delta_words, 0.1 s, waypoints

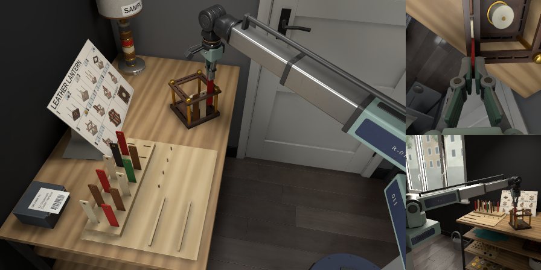R 36 691 941, 0 100 0, -54 0 84, 3. Base. Camera 917, 1 74 68, 100 -1 0

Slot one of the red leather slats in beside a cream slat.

R down 62 cw 1 close 3 B500500500
